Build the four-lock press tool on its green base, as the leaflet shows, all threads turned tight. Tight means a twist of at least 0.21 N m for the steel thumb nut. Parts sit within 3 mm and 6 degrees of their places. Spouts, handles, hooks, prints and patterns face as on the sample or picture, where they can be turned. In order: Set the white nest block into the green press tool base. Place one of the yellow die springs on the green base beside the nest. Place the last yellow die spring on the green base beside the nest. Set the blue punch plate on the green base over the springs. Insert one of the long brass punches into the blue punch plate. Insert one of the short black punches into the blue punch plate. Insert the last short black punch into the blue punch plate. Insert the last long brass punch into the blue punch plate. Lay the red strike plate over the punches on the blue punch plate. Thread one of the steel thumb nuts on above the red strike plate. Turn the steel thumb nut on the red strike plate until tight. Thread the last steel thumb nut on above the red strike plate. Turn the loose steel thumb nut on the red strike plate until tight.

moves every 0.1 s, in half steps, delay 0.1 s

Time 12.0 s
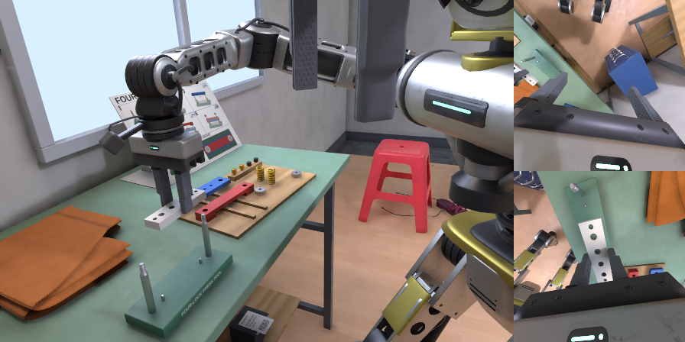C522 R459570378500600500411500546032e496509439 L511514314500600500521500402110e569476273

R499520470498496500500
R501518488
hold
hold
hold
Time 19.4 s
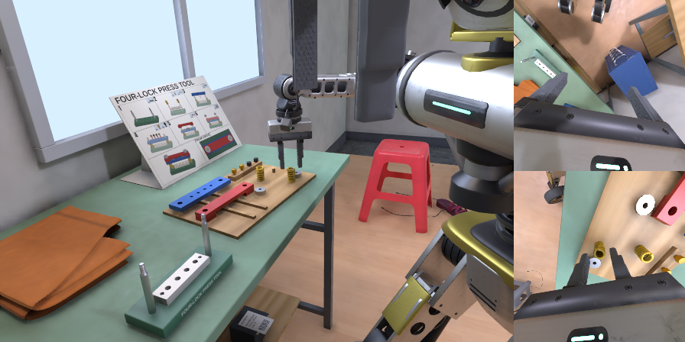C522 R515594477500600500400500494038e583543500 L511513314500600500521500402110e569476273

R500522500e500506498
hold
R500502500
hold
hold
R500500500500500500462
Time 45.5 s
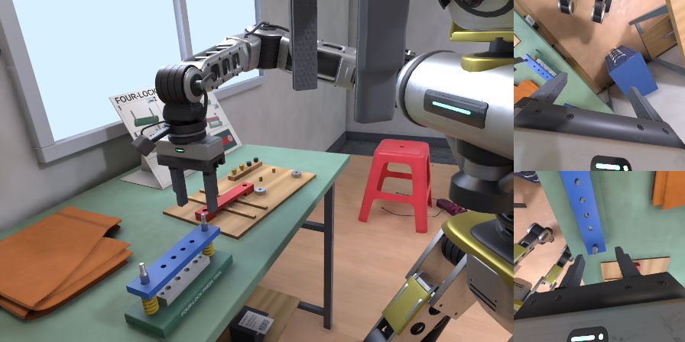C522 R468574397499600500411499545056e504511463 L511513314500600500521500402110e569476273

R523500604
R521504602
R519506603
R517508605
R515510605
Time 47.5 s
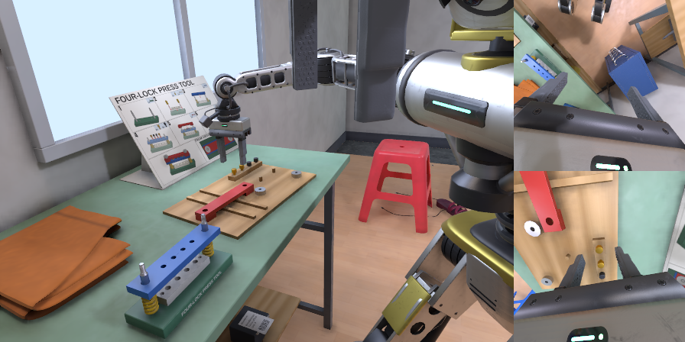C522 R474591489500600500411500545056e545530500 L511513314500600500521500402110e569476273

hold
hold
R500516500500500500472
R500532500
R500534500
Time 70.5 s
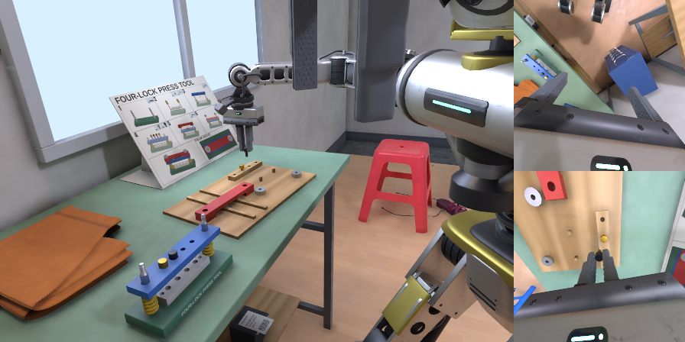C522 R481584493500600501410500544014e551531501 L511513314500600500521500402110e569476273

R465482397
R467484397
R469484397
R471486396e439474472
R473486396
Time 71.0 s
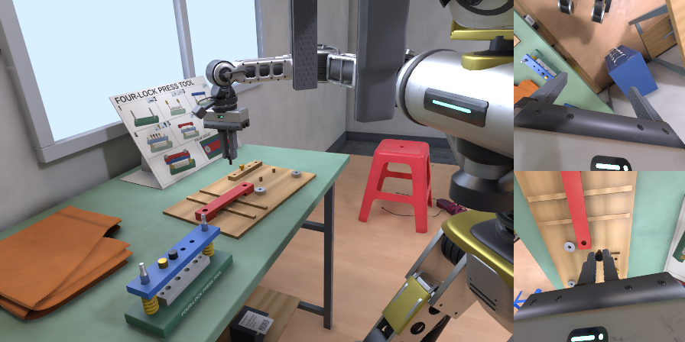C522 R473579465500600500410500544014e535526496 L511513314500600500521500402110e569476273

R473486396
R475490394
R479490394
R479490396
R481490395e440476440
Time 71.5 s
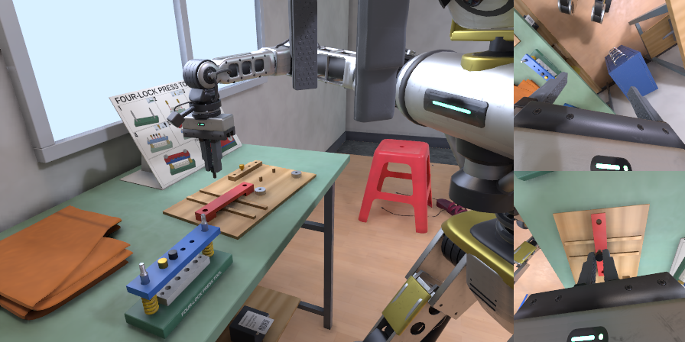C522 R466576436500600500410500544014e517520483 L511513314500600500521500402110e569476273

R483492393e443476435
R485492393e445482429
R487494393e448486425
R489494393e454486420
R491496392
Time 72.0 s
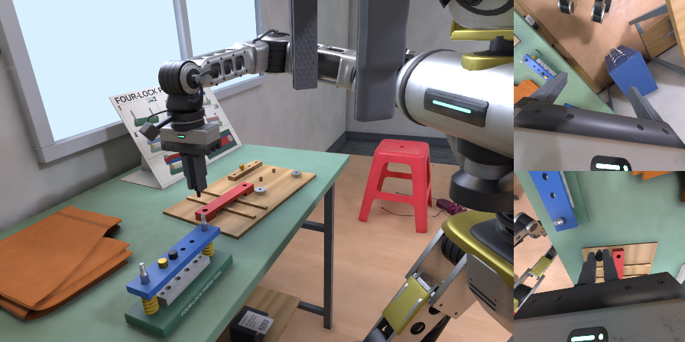C522 R462574406500600500410500544014e502515463 L511513314500600500521500402110e569476273

R493500392
R496502400
R497504416
R500508438
R500512462
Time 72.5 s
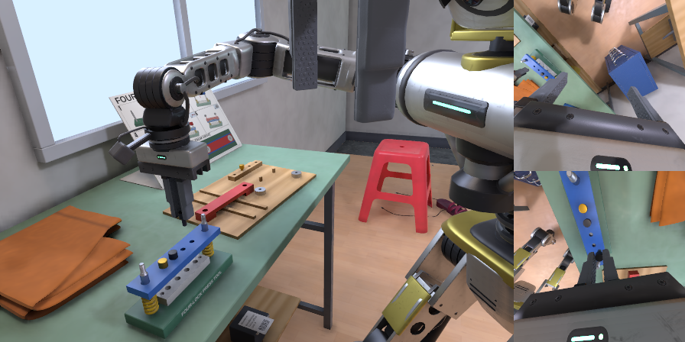C522 R461574380500600500410500544014e495515442 L511513314500600500521500402110e569476273

R500508480
hold
hold
hold
hold
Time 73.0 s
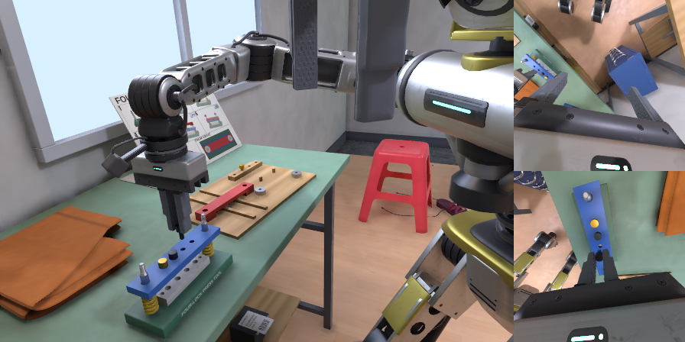C522 R461576376500600500410500544014e495515440 L511513314500600500521500402110e569476273

hold
R498512502
R496522502
R498526502
R500522500
R500520500
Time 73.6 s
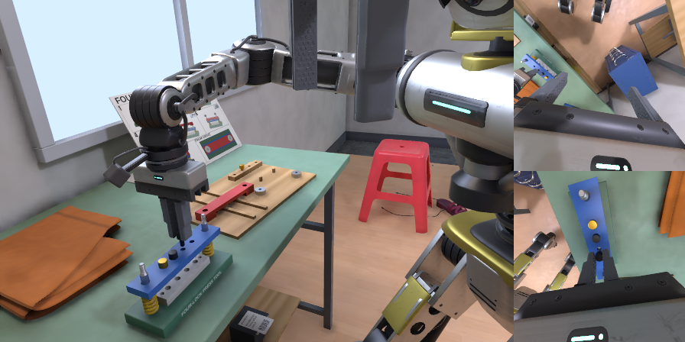C522 R461581377500600500410500544014e494518440 L511513314500600500521500402110e569476273

R500518500
R500522500
R500522500
R500514500
hold
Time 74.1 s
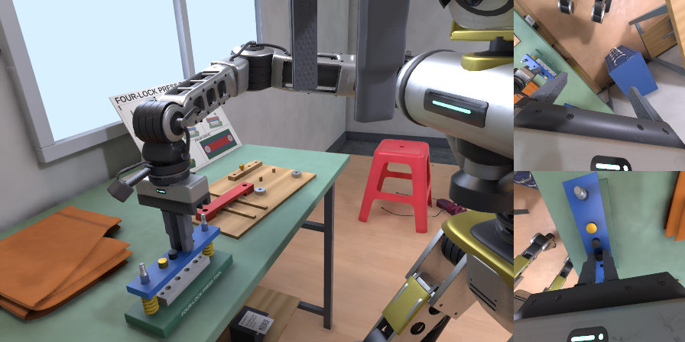C522 R461585377500600500410500544014e494520440 L512513314500600500521500402110e569476273

hold
R500502500500500500514
R500500500
hold
R500496500
R500484500
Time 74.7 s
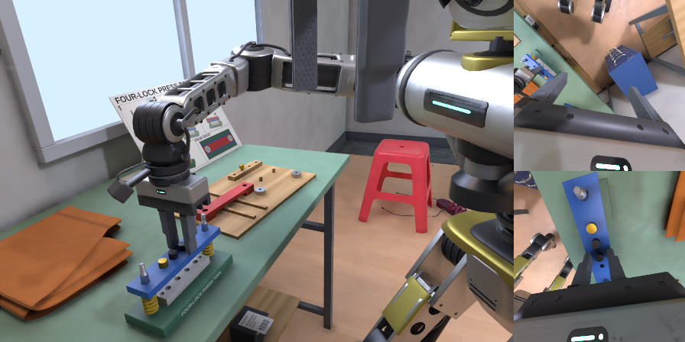C522 R461585376500600500410500544028e494520440 L511513314500600500521500402110e569476273

R500470504
R504456522
R508446543
R511454571e523472566
R514470595
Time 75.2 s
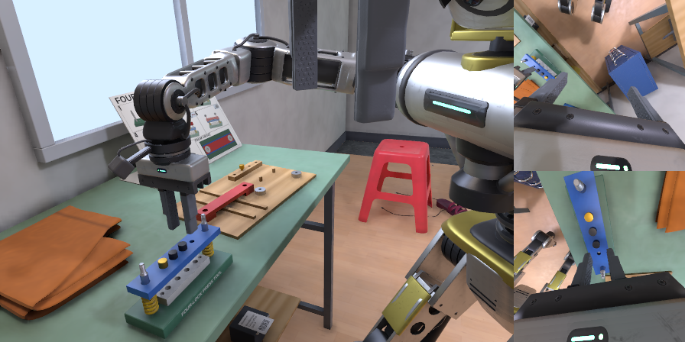C522 R462575383500600500410500544028e497514449 L511513314500600500521500402110e569476273

R517484605
R517492607
R517500605
R517504605
R517508607
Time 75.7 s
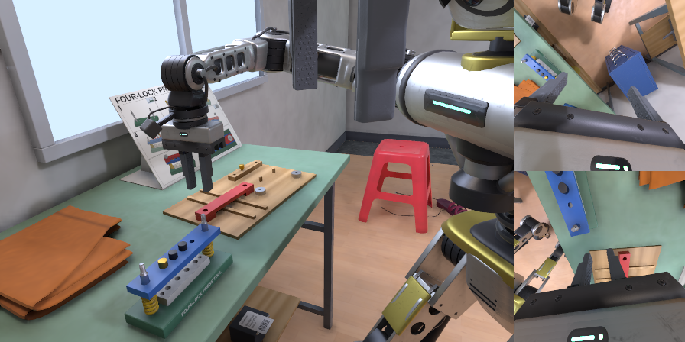C522 R466572412500600500410500544028e509516473 L511513314500600500521500402110e569476273

R517510607
R517512605e563514562
R517514605
R517514605
R517518605
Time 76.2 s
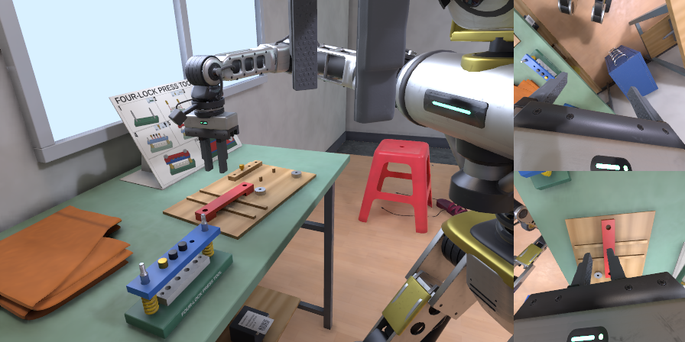C522 R471575441500600500410500544028e526522490 L511514314500600500521500402110e569476273

R517520605
R517520605
R517522603
R515524603
R515526603
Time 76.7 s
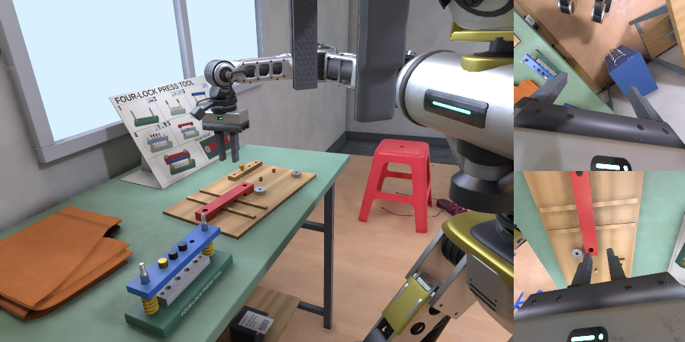C522 R475581470500600500410500544028e543529499 L511513314500600500521500402110e569476273

R516528601
R516530593
R512530579
R508526556
R505522532
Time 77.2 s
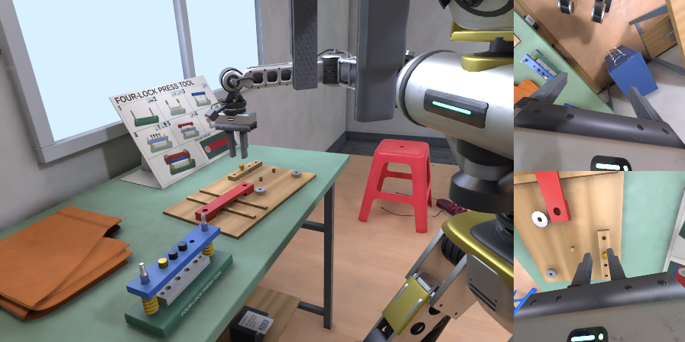C522 R479589494500600500410500544028e551532501 L511513314500600500521500402110e569476273

R501512514
hold
hold
R500500498
hold
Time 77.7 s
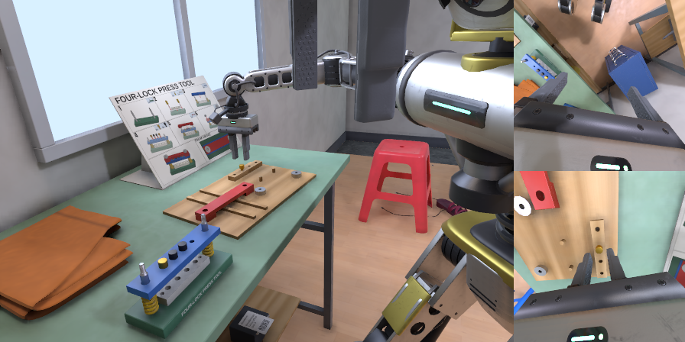C522 R479591497500600500410500544028e551532501 L511513314500600500521500402110e569476273

hold
R500516500
R500532500
R500534500
R500526500
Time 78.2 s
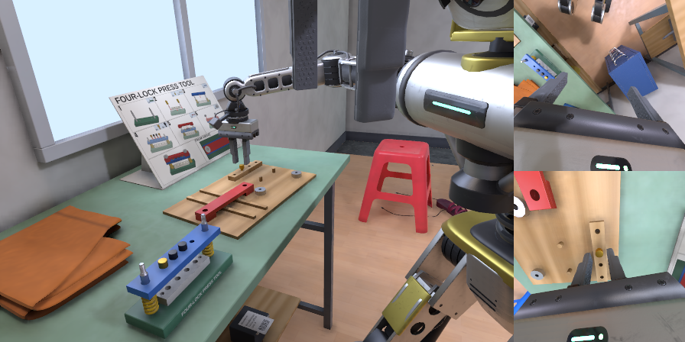C522 R479596497500600500410500544028e550532501 L511513314500600500521500402110e569476273

R500514500
hold
hold
hold
R500500500500500500472
hold
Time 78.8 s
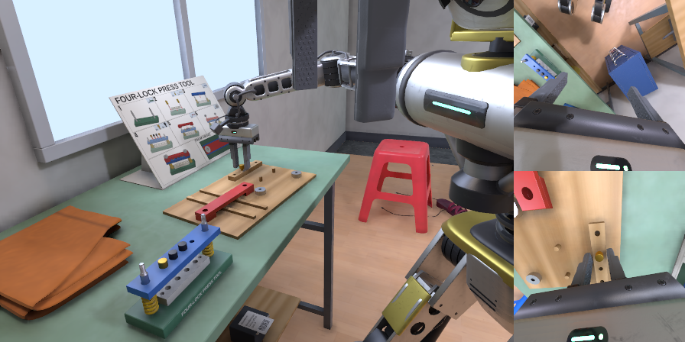C522 R479598497500600500410500544026e550532501 L511513314500600500521500402110e569476273

hold
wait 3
R500492500
R500478500
R500466498
R499460494
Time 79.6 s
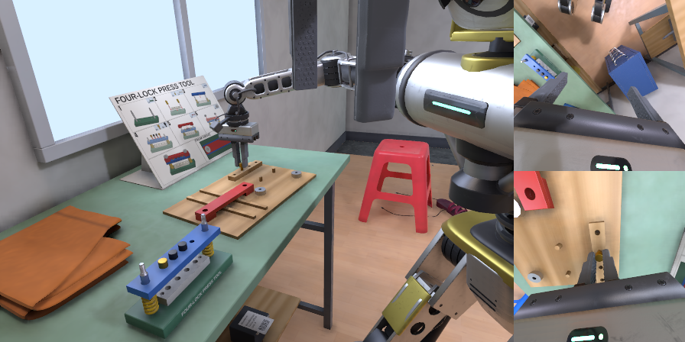C522 R479595497500600500410500544014e551532501 L511513314500600500521500402110e569476273

R496456478
R493456452
R489458429
R487462413
R486464405
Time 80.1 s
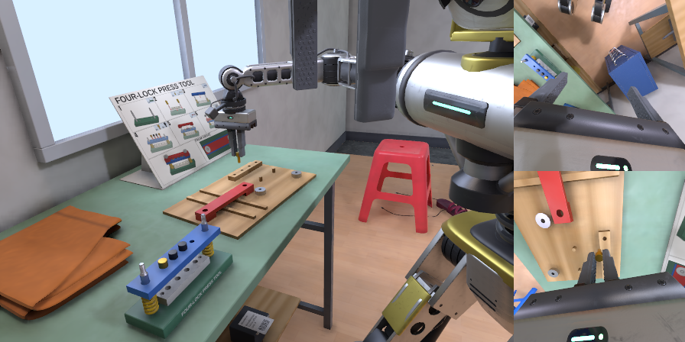C522 R477583485500600500410500544014e547530500 L511513314500600500521500402110e569476273

R486468403
R486472401e454476483 Le500498500
R486474401e450470479
R486474401e445472473
R488480399e445472469
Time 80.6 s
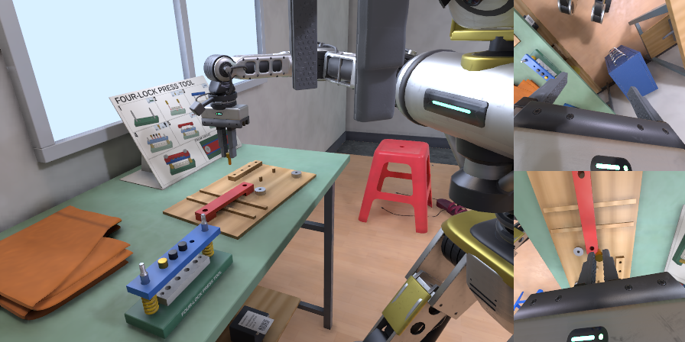C522 R474575458500600500410500544014e533524495 L511513314500600500521500402110e569476273

R486480399
R486480399
R486484399
R486484399
R486488399
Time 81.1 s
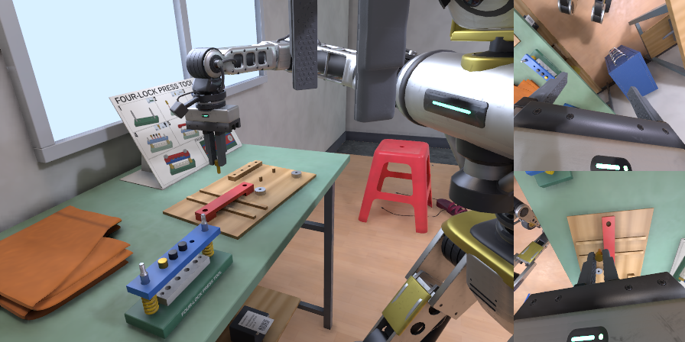C522 R470570430500600500410500544014e517517482 L511513314500600500521500402110e569476273

R486490399
R486492399e448476429
R484494399
R484498399
R486508399
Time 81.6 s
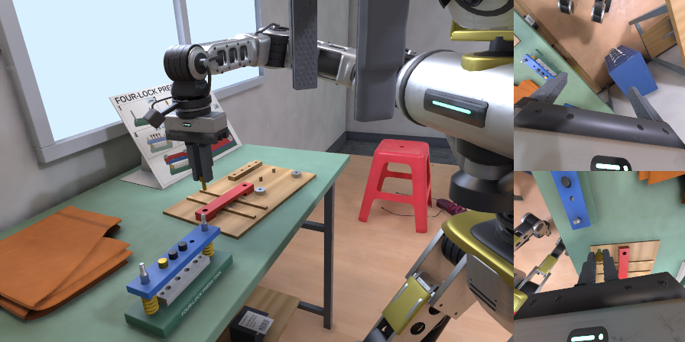C522 R466568402500600500410500544014e503512461 L511513314500600500521500402110e569476273

R489516409
R490526427
R493528450
R496528476
R497518492
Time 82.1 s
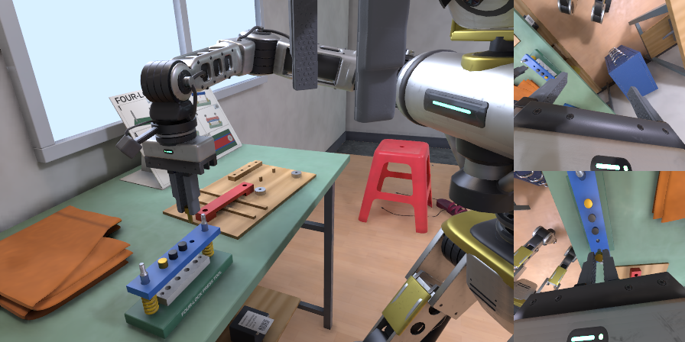C522 R464573382500600500410500544014e496514446 L511514314500600500521500402110e569476273

R500508498
hold
R500500502500502500500
hold
R500500500500500500500
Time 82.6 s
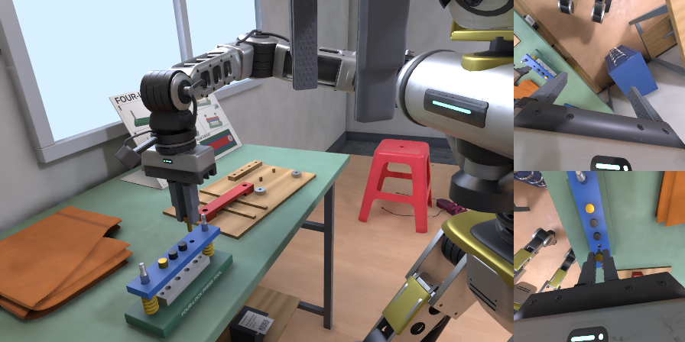C522 R463575382500600500411500545014e496515446 L511513314500600500521500402110e569476273

hold
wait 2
R500510500
R500522500
R500526500
R500522500
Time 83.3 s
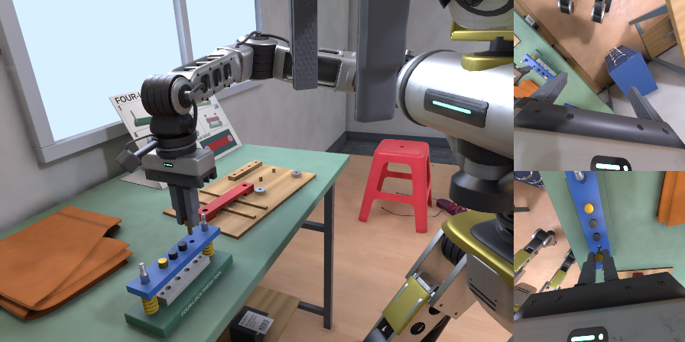C522 R463578382500600500411500545014e496516446 L511513314500600500521500402110e569476273

R500522500
R500522500
R500524500
R500524500
R500514500
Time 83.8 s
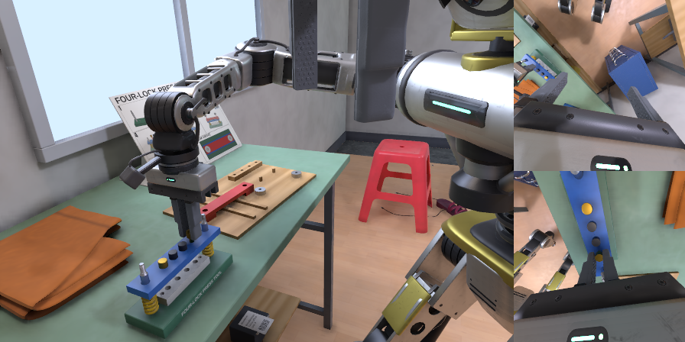C522 R463585382500600500411500545014e495520446 L511513314500600500521500402110e569476273

hold
R500500500
hold
R500500500500500500531
hold
hold
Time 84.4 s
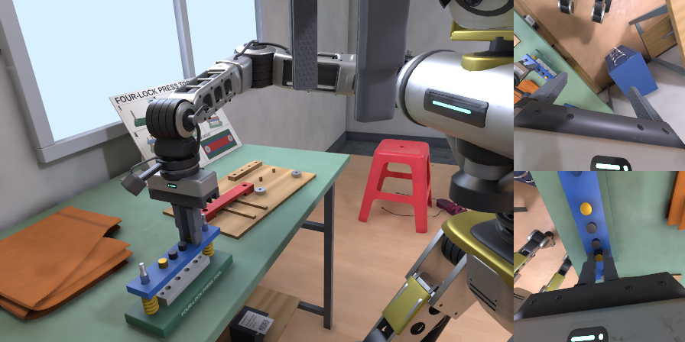C522 R463586382500600500411500545034e495520446 L511513314500600500521500402110e569476273

hold
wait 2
R500498500
R500486500
R500470504e504478504
R502456520
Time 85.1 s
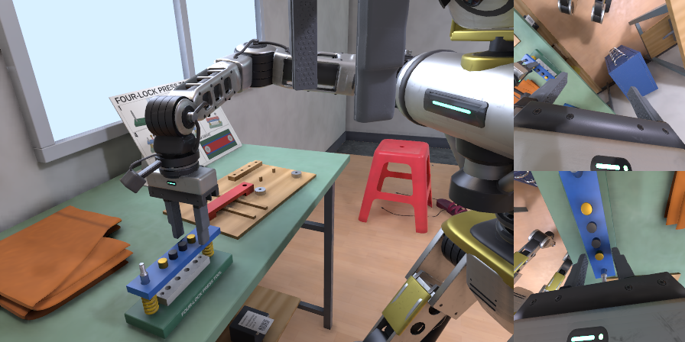C522 R463582382500600500411500545045e496518446 L511513314500600500521500402110e569476273

R504450540500502500500
R507458566500504500500
R511474587500506500500
R514490599500506500500
R514502601500504500500
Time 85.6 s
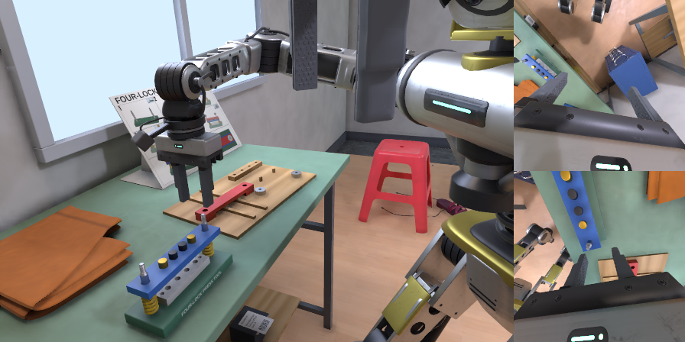C522 R466574401499600500412500548045e503514463 L511513314500600500521500402110e569476273

R512512601502504498500
R512516599502506498500
R512522599500506500500
R512526597500504500500e554518559
R512532595500504500500e556518553
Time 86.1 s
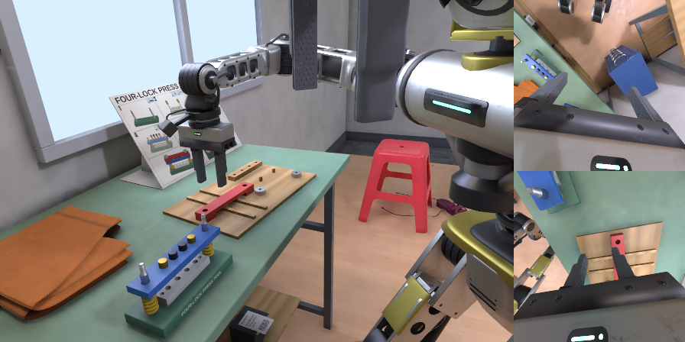C522 R469579429500600500415500552045e517520483 L511513314500600500521500402110e569476273

R511536591500506500500
R510540581502506500500
R509542565502504500500
R504536542500504500500
R502528522
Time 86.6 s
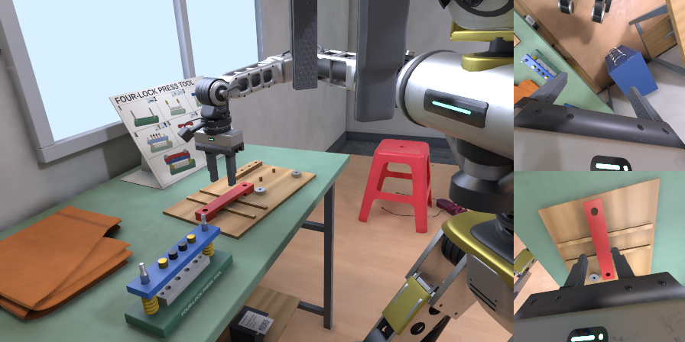C522 R471589448500600500417500556045e528525492 L511513314500600500521500402110e569476273

R501516508
hold
hold
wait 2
R500512500
R500526500
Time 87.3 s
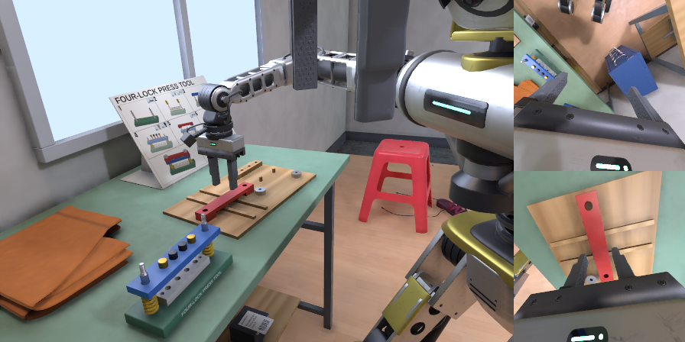C522 R471591449500600500417500556045e529526492 L511513314500600500521500402110e569476273

R500534500
R500536500
R500530500
R500520500500502500500
R500510500
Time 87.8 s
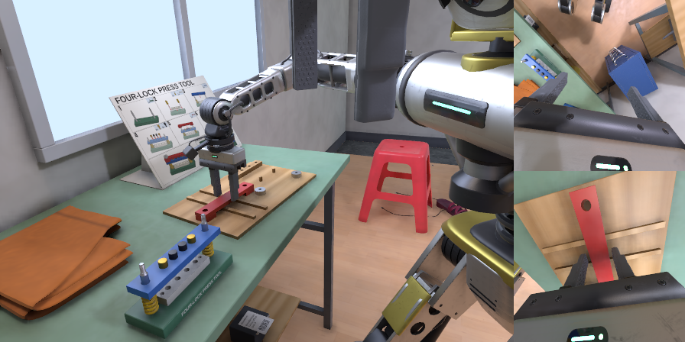C522 R472600449500600500417500556045e528528492 L511513314500600500521500402110e569476273

hold
hold
R500500500500498500460
R500500500500500500460
R500500500500500500490
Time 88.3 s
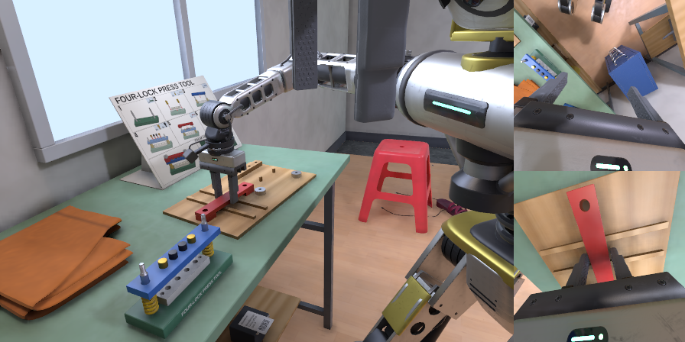C522 R471600449500600500417500556033e527528492 L511513314500600500521500402110e569476273

R500500500500500500490
R500500500500500500490
hold
R500498498
R498486496
R493470491
R483456472500498500500
R473450453e463478474
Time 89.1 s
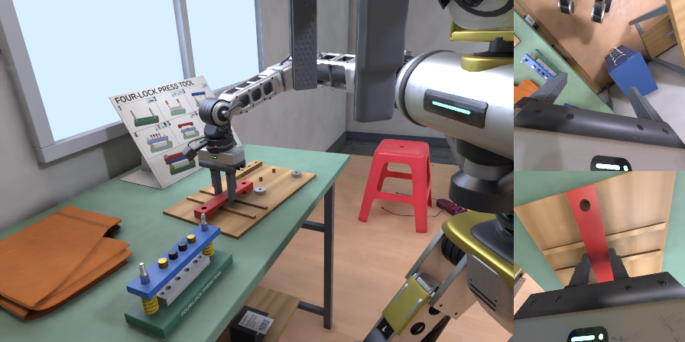C522 R470596448500600500418500557033e526527490 L511513314500600500521500402110e569476273

R467448435500496500500e450472461
R464448423500496500500e445470451
R467454417500496500500
R469456413500496500500
R475458410500496502500
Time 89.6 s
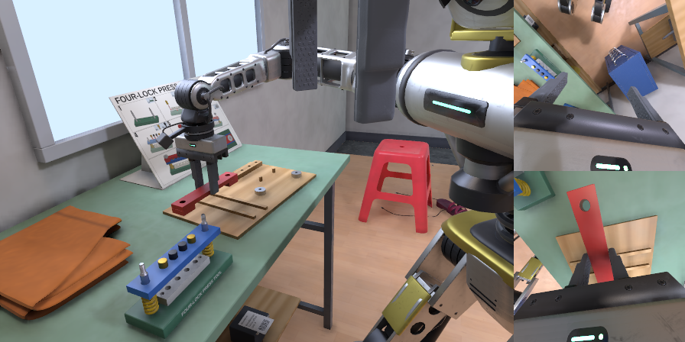C522 R462583428500600500416500554033e511520477 L511514314500600500521500402110e569476273

R478460408500496502500
R482464407500496500500
R486466405500494500500
R492470402e466478423
R496472402498496500500e472478422
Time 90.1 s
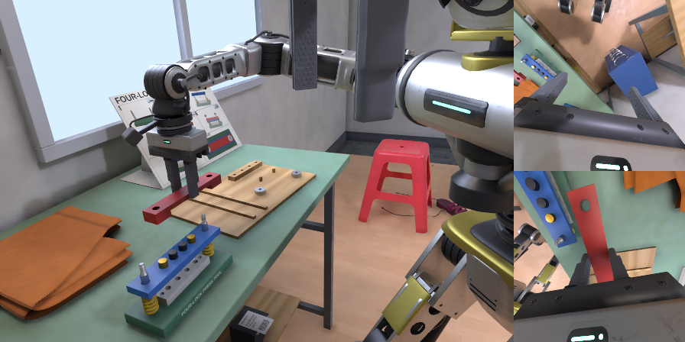C522 R457573402500600501413500550033e500514457 L511513314500600500521500402110e569476273

R502476403498496500500
R507482407500496502500
R510492419500494502500
R509502435
R508510461498496500500
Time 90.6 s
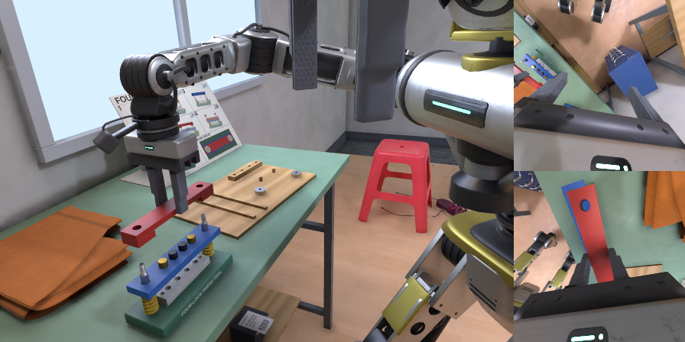C522 R458569378500600500411500546033e495512438 L511513314500600500521500402110e569476273

R504514479
R501510494500498500500
hold
hold
R502498500
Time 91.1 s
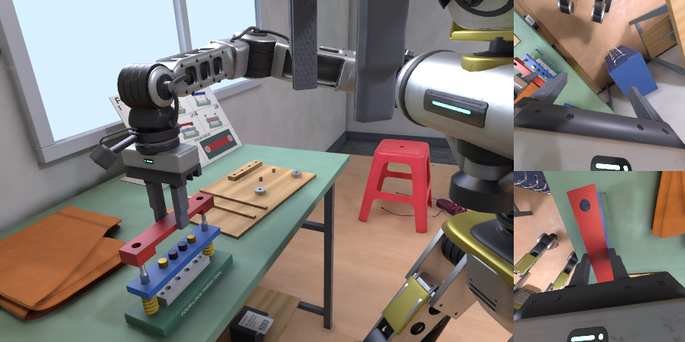C522 R459572374500600500411500545033e495513436 L511513314500600500521500402110e569476273

hold
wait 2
R500510500
R500520500
R500526502
R500526500
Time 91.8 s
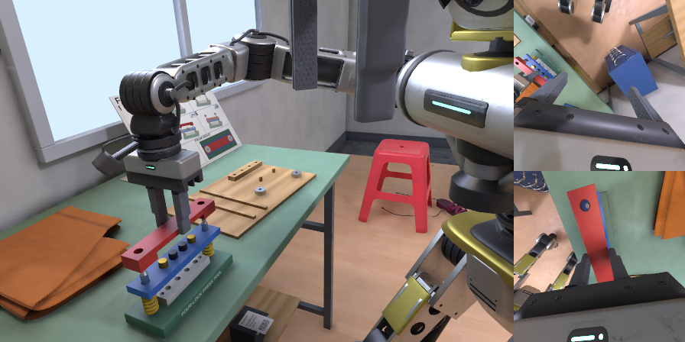C522 R459576374500600500411500545033e494515437 L511514314500600500521500402110e569476273

R500528500
R500528500
R500524500
R500518500500500500500
R502510500
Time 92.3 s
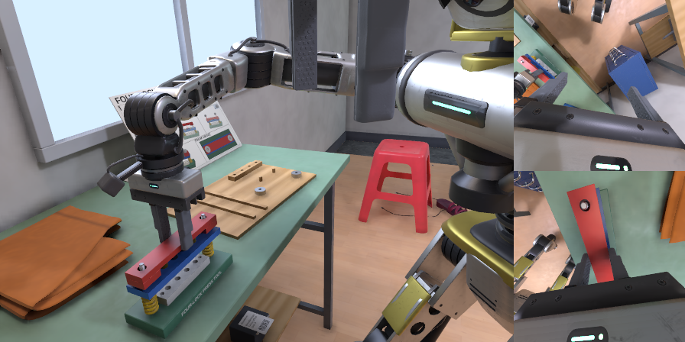C522 R459583374500600500411500545033e494518436 L511513314500600500521500402110e569476273

hold
hold
hold
R500500500500500500510
R500500500500500500508
hold
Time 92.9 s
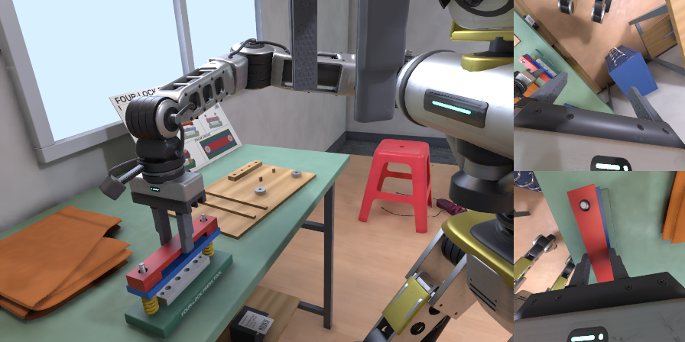C522 R459583374500600500411500545041e494519437 L511513314500600500521500402110e569476273

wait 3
R500492500
R500478500
R505464514500498500500
R514456535500494500500
R522460558500488500500
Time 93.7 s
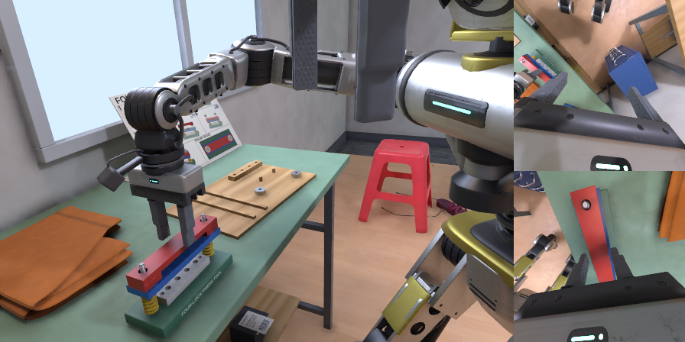C522 R460577376500600500410500544041e495515441 L511514314500600500521500402110e569476273

R530476581500484498500
R536492593500482498500e531492591
R536502597502480500500
R538510597502480500500
R538514597500482498500
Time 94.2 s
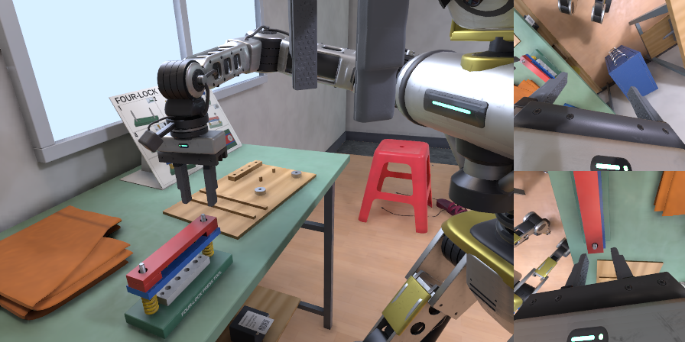C522 R469573399499600500404499529041e504514465 L511513314500600500521500402110e569476273

R536518595500482498500
R536520595500480500500
R538524595502480500500
R538526593502482500500
R536528593500482498500
